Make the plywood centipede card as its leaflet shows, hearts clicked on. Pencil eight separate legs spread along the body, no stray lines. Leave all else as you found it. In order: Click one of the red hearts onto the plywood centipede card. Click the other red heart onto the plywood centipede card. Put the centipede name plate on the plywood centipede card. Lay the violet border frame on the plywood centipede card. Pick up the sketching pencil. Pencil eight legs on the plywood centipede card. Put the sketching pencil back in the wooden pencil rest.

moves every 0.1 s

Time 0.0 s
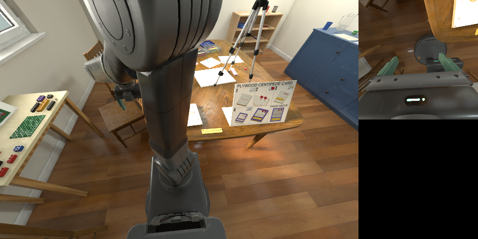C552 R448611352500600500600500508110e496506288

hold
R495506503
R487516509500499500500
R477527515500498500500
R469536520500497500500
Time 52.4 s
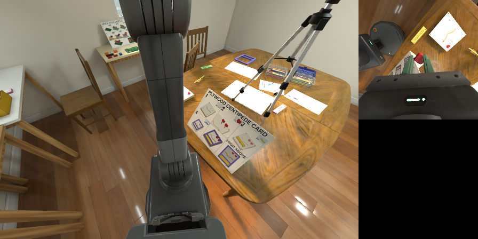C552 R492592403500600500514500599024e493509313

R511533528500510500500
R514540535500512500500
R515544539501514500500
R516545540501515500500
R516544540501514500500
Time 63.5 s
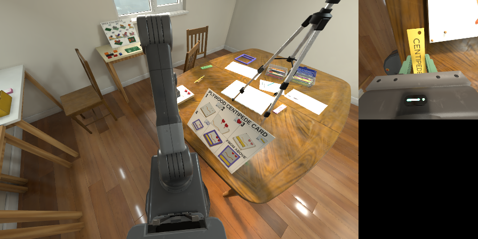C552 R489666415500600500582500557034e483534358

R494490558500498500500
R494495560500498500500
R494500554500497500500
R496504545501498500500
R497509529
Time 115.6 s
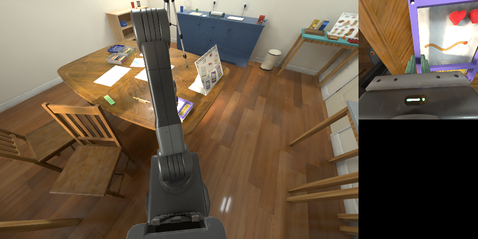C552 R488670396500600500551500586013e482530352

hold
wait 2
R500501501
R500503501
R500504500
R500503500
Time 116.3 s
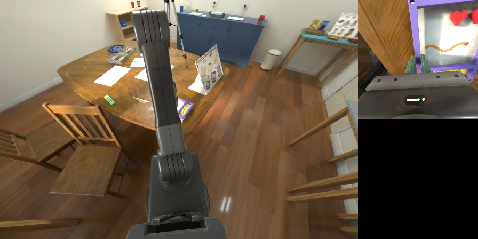C552 R488672396500600500551500586013e482531354

R500503500501499500500
R500503499
R501502499
R500502500
R500503500
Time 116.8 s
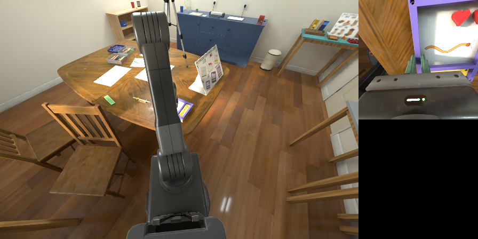C552 R488673396500600500551500586013e481532355

R500504500
R501503499
hold
R500502499
hold
hold
R500500500
R500500500500500500518
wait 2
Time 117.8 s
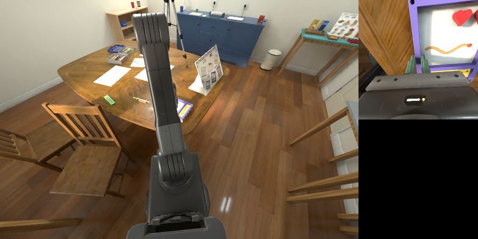C552 R488675396500600500551500586013e481533356

hold
hold
hold
R501499498
hold
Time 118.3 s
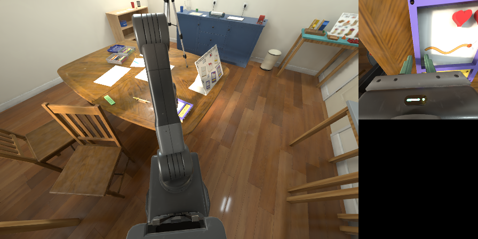C552 R488675396500600500551500586031e481533356

R500499499
hold
hold
R500484499
R501470499
R501469499
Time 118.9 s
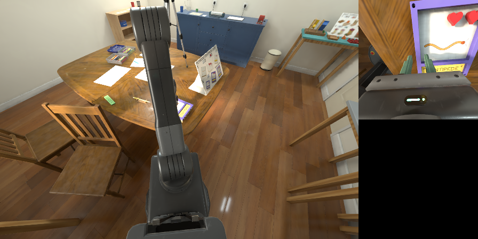C552 R488666396500600501551499586031e482529351

R500476500
R500487500
R500496499
hold
R500499499
B501501500
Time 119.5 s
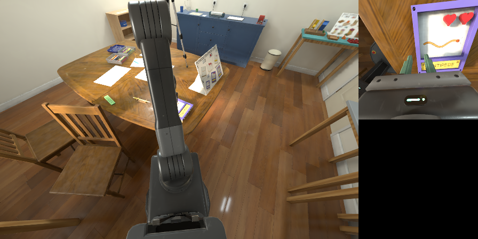C552 R488662396500600500551500586031e483525346

B505508499
B514521499
B522533499
B526539498
B525537498
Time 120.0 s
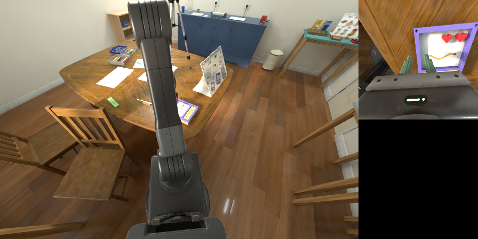C552 R488662396500600500551500586031e483525346

B520529498
B511516499
hold
hold
hold
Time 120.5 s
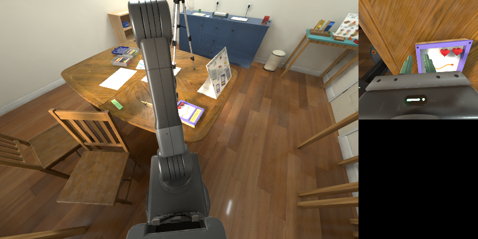C552 R488662396500600500551500586031e483525346

hold
hold
hold
hold
R491500506498499496497
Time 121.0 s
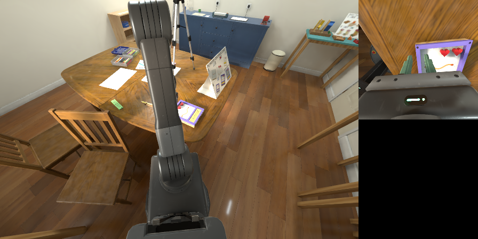C552 R488662396500600500551500586031e483525346

R479501514495498492500
R467502522493496487500
R459502528491495483500
R454501531491494481500
R452501533491494481500
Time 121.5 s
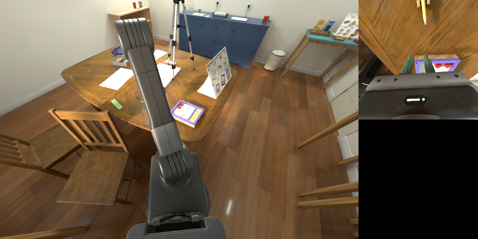C552 R470663409527596487544500590028e465538356

R453501533491494480500
R455503532492495481500
R461506527493495484500
R470509521495496487500
R482513513497498491500
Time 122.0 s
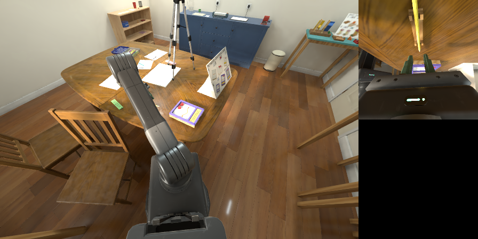C552 R447665425557579479535500594028e443567367

R493514506498499496500
R499508502
hold
hold
R501500499
hold
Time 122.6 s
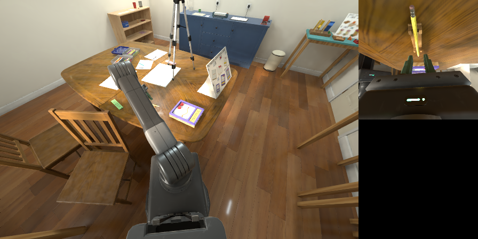C552 R445669427560577478534500594028e440575369

hold
R502499499
hold
hold
hold
R503511498
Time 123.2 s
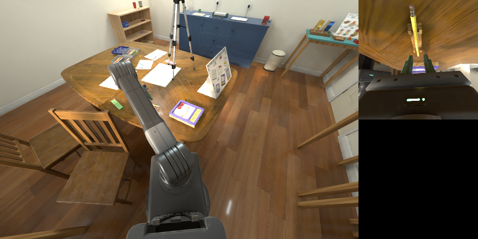C552 R445669427560577478534500594028e441574369

R505521497
R504523498
R502517499501501500500
R501510499
R501502499500500500500
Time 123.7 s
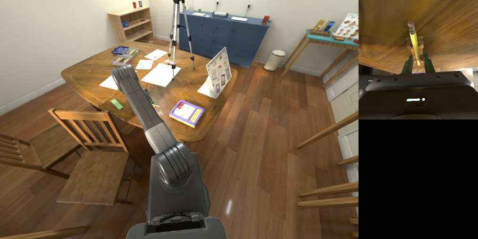C552 R446679426560577478535499594028e440580370

hold
R501499500500500500472
hold
hold
hold
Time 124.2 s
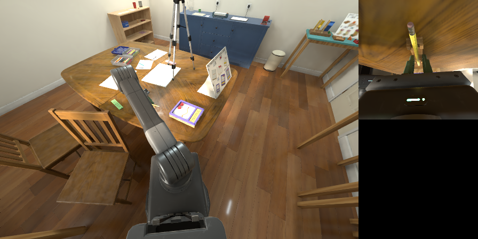C552 R446679426561576478535500594009e440580371

hold
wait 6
R501498499
hold
hold
hold
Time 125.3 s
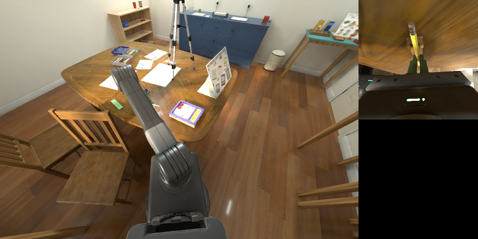C552 R446679426561576478535500594007e440580371

R500484499
R501469499500499501500
R506463497502498504500
R514466494503496508500
R525470489505491517500
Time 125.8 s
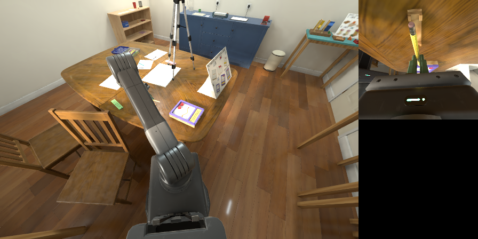C552 R450664425554583483530500595007e445565366

R536476484506487525500
R544482479506484531500
R546488477505483535500
R545490476503483535500
R544489476501483533500
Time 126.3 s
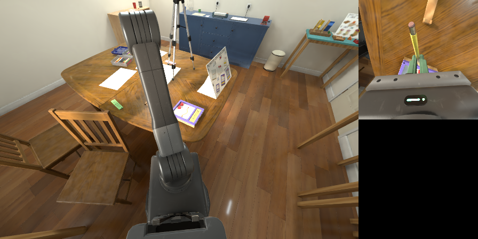C552 R473656413498600500499500600007e474531351

R543489476498483532500
R542488475496483532500
R542487474494483532500
R544486473492483533500
R541489474491484530500
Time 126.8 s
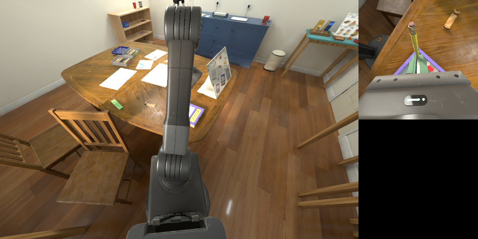C552 R497649400444581483469499595007e505529352

R535495477491486525500
R524503483492489517500
R514510490494493510500
R505511495
R501507497499499501500
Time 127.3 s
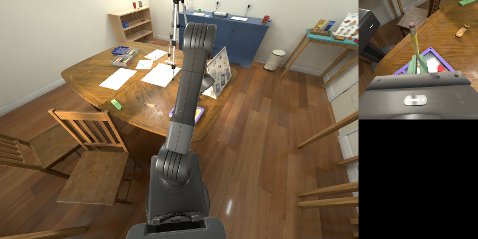C552 R506652394431564467457500590007e519540362

R500503498
R500502499
hold
hold
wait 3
R498499499
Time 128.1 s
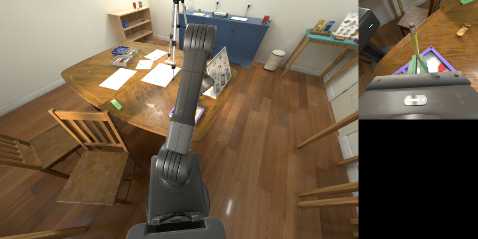C552 R506653393431564467457500590007e519541363

hold
R498500499
hold
hold
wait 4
R500504498
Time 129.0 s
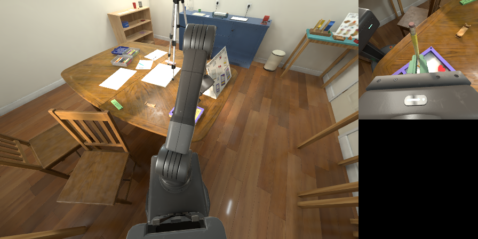C552 R506653393431564467457500590007e519541363

R500508496
R500509497
R500507498
R500505499
R499504499
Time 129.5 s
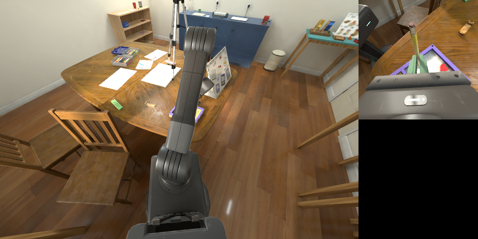C552 R506658393431564467457500590007e520543365

R499504500
R499503499
R500502499
hold
hold
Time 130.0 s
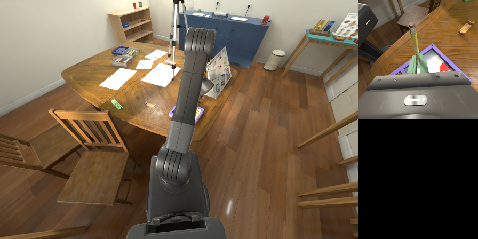C552 R506659393431564467457500590007e520544366

R497501500
R495502501
R494502501
R493502501
R492502501
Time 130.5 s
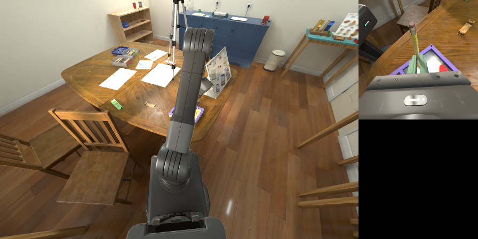C552 R504659394431565466456501590007e518544366

R492502501
R493502501
R493502501
R492502502
R492501502
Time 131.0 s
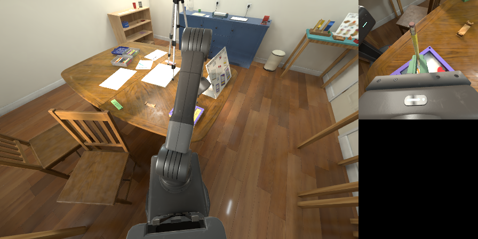C552 R502659395431565466456501590007e517544367

R494497500
R499494499
R512494501
R523498502
R517504502
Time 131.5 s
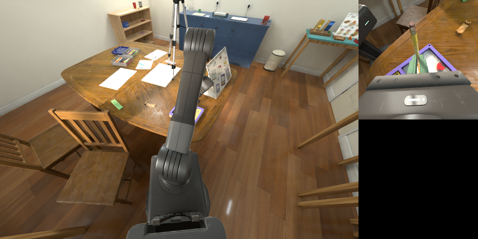C552 R507657396431564467457500590007e519544366

R506507500
R501505498
R502501496
R503501495
R504502495
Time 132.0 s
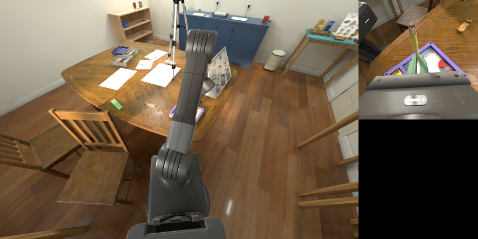C552 R509659395430564467457499590007e521545366

R504502495
R505502495
R505502494
R504502494
R504502494
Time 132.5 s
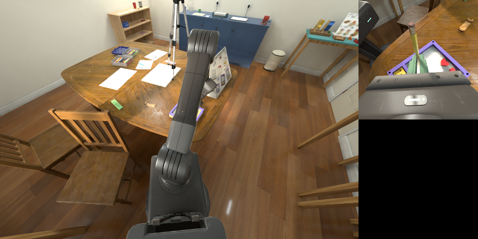C552 R511659393430564467457499590007e523545366

R504501495
R502497496
R500494499
R497495509
R496499517
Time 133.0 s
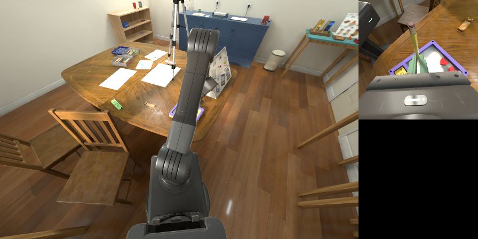C552 R511657395431564467456500590007e522544365

R496504512
R498506503
R498503501
R497501502
R495501503
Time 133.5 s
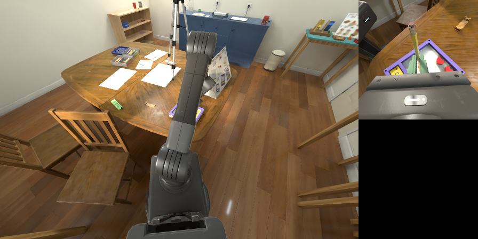C552 R510659398431564466456500590007e522547368

R495501504
R495501504
R495501503
R495501503
R495501503
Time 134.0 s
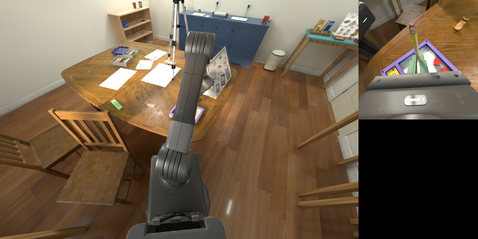C552 R508659400431564466456500590007e520548368

R495501503
R495501503
R496497502
R498494500
R499494498
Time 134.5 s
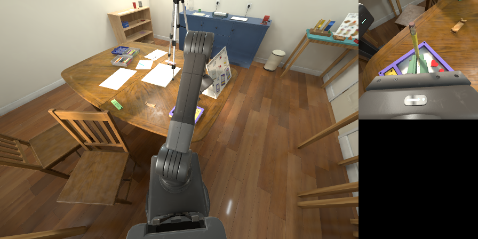C552 R507657401431564467457500590007e519547368

hold
hold
R500499500
R502499499
R513500495
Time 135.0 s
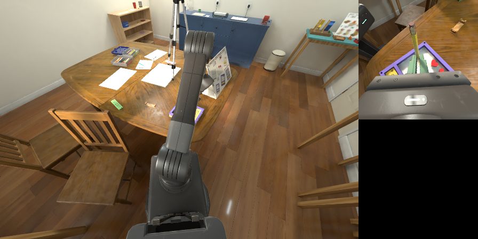C552 R508657401431564467457500590007e520547368

R522501492
R517504494
R506506497
R501504497
R502501496
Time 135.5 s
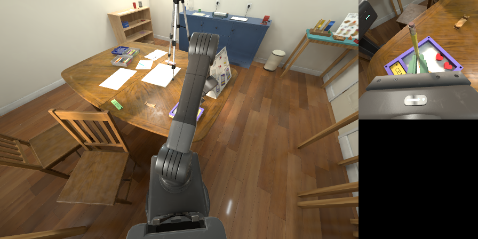C552 R514659399431564467457499590007e524548368

R503501495
R503501495
R504501495
R504501495
R504501495
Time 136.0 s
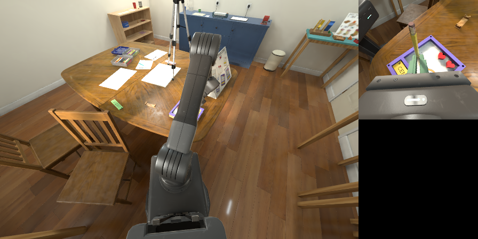C552 R516659397430564467457499590007e525548367

R504501494
R504501494
R503501495
R501497496
R500494499
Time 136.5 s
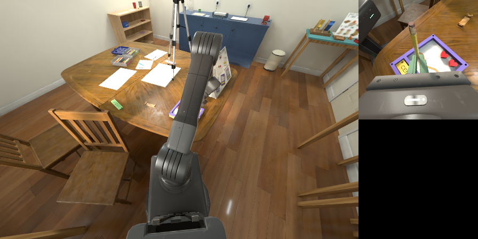C552 R518658396431564467457500590007e526547366

R496494511
R493499521
R494504516
R497506505
R498503500
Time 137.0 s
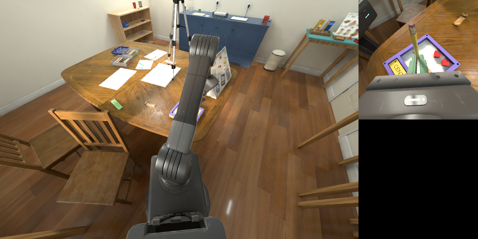C552 R516659402431564467456500590007e525550369

R496501500
R494501501
R493501502
R494501502
R494501501
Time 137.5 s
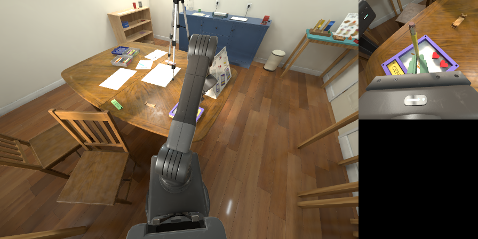C552 R514659403431564466456500590007e523550369

R493501501
R493501502
R493501502
R493501501
R495497500
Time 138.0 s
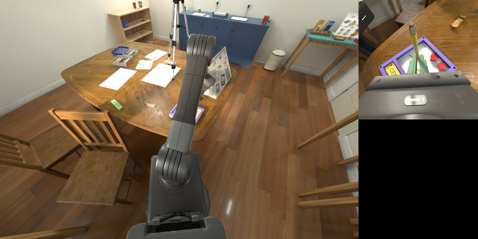C552 R511659404431564467456500590007e522550370

R499493500
R509494501
R517499503
R513504502
R504506500
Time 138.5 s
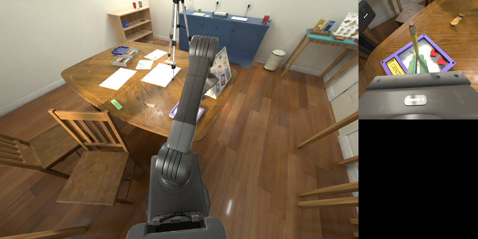C552 R516658405431564467457500590007e524551370

R501504499
R503501498
R505501498
R505501497
R505501497
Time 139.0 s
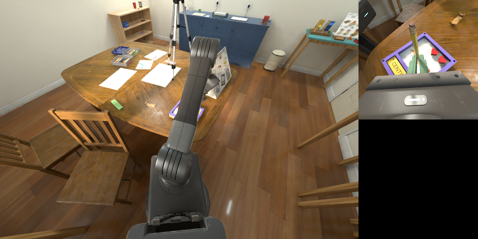C552 R518659405430564467457499590007e526552370

R505501497
R505501498
R505501498
R506501497
R505501497
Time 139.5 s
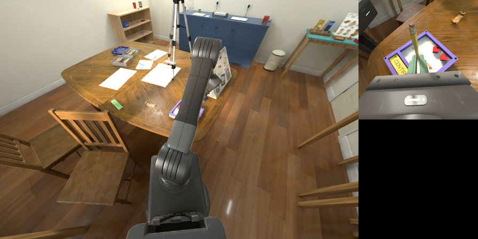C552 R521659404430564467457499590007e528552370

R503497498
R501493498
hold
R499497499
hold
